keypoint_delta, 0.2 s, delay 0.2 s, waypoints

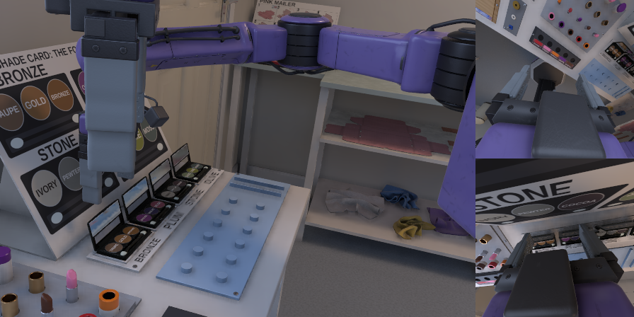R -174 336 687, 0 100 0, 27 0 96, 94. L -76 114 329, 0 100 0, -13 0 99, 94. Base. Camera 409, 4 37 93, 99 -10 0

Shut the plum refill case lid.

R530515490499500496501500504 L500501499 B500500500
